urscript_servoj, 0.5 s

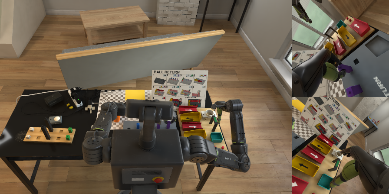R joints 1 56 29 112 61 -91 3, 403 -473 222, -2 0 -100, 100 1 -2, 96, tips 15 -12 123, 21 106 124, 4 106 125, -13 107 122, -28 104 102. L joints 72 -2 -94 72 74 -43 -16, 451 -196 80, 18 -1 -98, -1 100 -1, 7, tips 15 -30 124, 15 -60 126, 7 -45 62, -10 -42 56, -22 -41 51. Torso joints 383. Base. Camera -448 56 1247, 70 -6 -71, -4 -100 5
servoj([0.0216, 0.9742, 0.5089, 1.9598, 1.0633, -1.5902, 0.0550]) # right
rq_move(0) # right
set_thumb([0.015, -0.012, 0.123]) # right
set_index([0.021, 0.106, 0.124]) # right
set_middle([0.004, 0.106, 0.125]) # right
set_ring([-0.013, 0.107, 0.122]) # right
set_little([-0.028, 0.104, 0.102]) # right
servoj([1.2588, -0.0341, -1.6400, 1.2638, 1.2865, -0.7453, -0.2871]) # left
rq_move(236) # left
set_thumb([0.015, -0.030, 0.124]) # left
set_index([0.015, -0.060, 0.126]) # left
set_middle([0.007, -0.045, 0.062]) # left
set_ring([-0.010, -0.042, 0.056]) # left
set_little([-0.022, -0.041, 0.051]) # left
set_torso([0.383])
set_base([0.000, 0.000, 0.0000])

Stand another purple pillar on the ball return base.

servoj([1.2420, -0.0331, -1.6428, 1.2535, 1.2830, -0.7262, -0.3106]) # left
rq_move(255) # left
set_thumb([0.017, -0.045, 0.120]) # left
set_index([0.017, -0.045, 0.121]) # left
set_ring([-0.011, -0.042, 0.056]) # left
set_little([-0.021, -0.041, 0.051]) # left
set_base([0.000, 0.000, 0.0004])
